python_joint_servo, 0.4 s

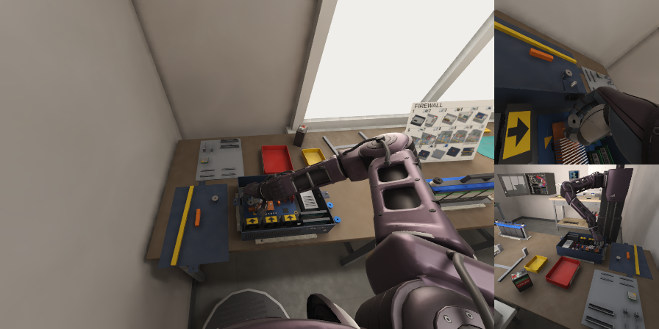R joints 84 43 -128 108 22 -28 72, 457 -102 62, 0 0 -100, 78 63 0, 20, tips 13 22 105, 20 55 106, 5 54 106, -8 35 48, -18 34 43. Torso joints 763. Base. Head -12 48. Camera 128 -19 662, 65 -14 -74, -21 -98 0
arm.servo_j([1.458, 0.750, -2.235, 1.882, 0.384, -0.494, 1.259])
arm.gripper.move(0.020)
arm.move_thumb(0.013, 0.022, 0.105)
arm.move_index(0.020, 0.055, 0.106)
arm.move_middle(0.005, 0.054, 0.106)
arm.move_ring(-0.008, 0.035, 0.048)
arm.move_little(-0.018, 0.034, 0.043)
torso.move(0.763)
base.move(0.000, 0.000, 0.000)
head.move(-0.211, 0.837)

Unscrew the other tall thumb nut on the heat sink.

arm.servo_j([1.260, 0.705, -1.991, 1.980, 0.345, -1.126, 1.732])
arm.gripper.move(0.030)
arm.move_thumb(0.013, 0.018, 0.105)
arm.move_index(0.020, 0.061, 0.105)
arm.move_middle(0.005, 0.060, 0.106)
arm.move_little(-0.018, 0.034, 0.044)
